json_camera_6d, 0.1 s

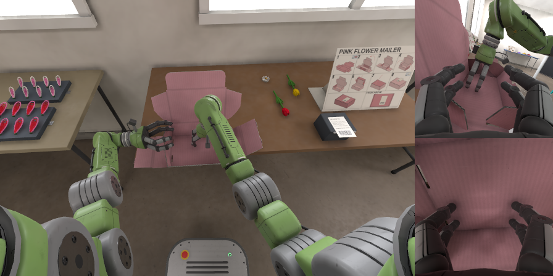R 1 14 825, -1 45 89, -100 1 -2, 100, tips 18 -58 147, 18 58 147, -18 58 147, -18 -58 147. L -153 -16 726, 99 -12 6, 13 68 -73, 71, tips 18 44 147, 18 -43 147, -18 -49 147, -18 43 147. Base. Head 0 55. Camera 1464, 0 -57 -82
{"right": {"position": [0.001, 0.014, 0.825], "rotation": [0.019, 0.892, -0.452, -1.000, 0.012, -0.018], "gripper": 0.100, "thumb": [0.018, -0.058, 0.147], "index": [0.018, 0.058, 0.147], "middle": [-0.018, 0.058, 0.147], "ring": [-0.018, -0.058, 0.147]}, "left": {"position": [-0.153, -0.016, 0.726], "rotation": [-0.052, -0.727, -0.685, 0.126, 0.676, -0.726], "gripper": 0.071, "thumb": [0.018, 0.044, 0.147], "index": [0.018, -0.043, 0.147], "middle": [-0.018, -0.049, 0.147], "ring": [-0.018, 0.043, 0.147]}, "base": [0.000, 0.000, 0.000], "head": [-0.002, 0.960]}

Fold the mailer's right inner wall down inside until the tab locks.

{"right": {"position": [0.001, 0.020, 0.833], "rotation": [0.019, 0.893, -0.450, -1.000, 0.015, -0.012], "gripper": 0.101, "thumb": [0.018, -0.057, 0.147], "index": [0.018, 0.061, 0.147], "middle": [-0.018, 0.058, 0.147], "ring": [-0.018, -0.058, 0.147]}, "left": {"position": [-0.151, 0.004, 0.722], "rotation": [-0.058, -0.740, -0.670, 0.108, 0.663, -0.741], "gripper": 0.075, "thumb": [0.018, 0.045, 0.147], "index": [0.018, -0.046, 0.147], "middle": [-0.018, -0.064, 0.144], "ring": [-0.018, 0.046, 0.147]}, "base": [0.000, 0.000, 0.000], "head": [-0.002, 0.960]}
